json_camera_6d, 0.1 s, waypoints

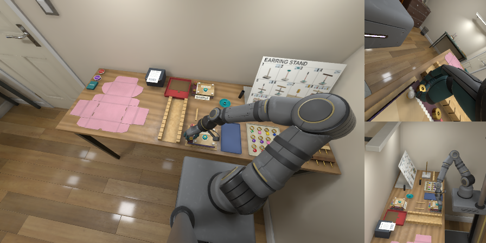R 50 91 719, 0 50 86, -100 6 -3, 14, tips 12 27 104, 19 53 105, 4 53 105. Base. Head 9 60. Camera 709, 0 -50 -86
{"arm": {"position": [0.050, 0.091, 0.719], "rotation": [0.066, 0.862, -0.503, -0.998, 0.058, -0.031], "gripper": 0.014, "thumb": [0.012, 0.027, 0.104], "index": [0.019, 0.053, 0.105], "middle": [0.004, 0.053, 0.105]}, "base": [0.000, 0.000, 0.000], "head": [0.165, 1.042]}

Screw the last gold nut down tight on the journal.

{"arm": {"position": [0.050, 0.091, 0.719], "rotation": [0.117, 0.858, -0.500, -0.993, 0.102, -0.056], "gripper": 0.000, "thumb": [0.014, 0.034, 0.102], "index": [0.018, 0.049, 0.104], "middle": [0.004, 0.050, 0.104]}, "base": [0.000, 0.001, 0.000], "head": [0.161, 1.041]}
